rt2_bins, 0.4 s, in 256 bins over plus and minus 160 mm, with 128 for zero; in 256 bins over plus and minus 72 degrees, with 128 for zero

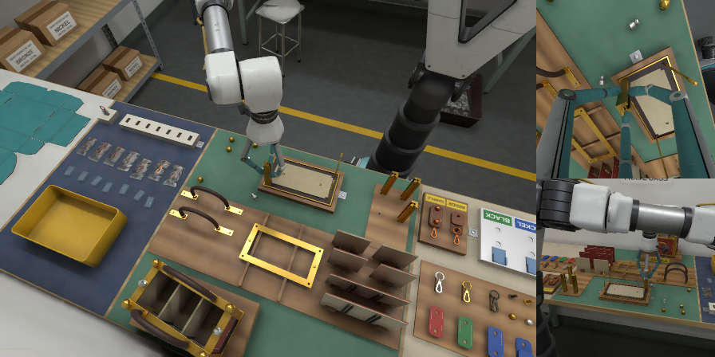R 415 -311 80, 5 3 -100, -65 76 -1, 13, tips 0 -14 199, 10 6 198, -12 7 199. Base. Camera 773 -84 740, -44 -28 -86, -49 87 -4

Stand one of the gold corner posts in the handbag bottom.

0 129 128 126 128 128 128 255 128 128 128 128 128 128 128 128 128 128 128 128
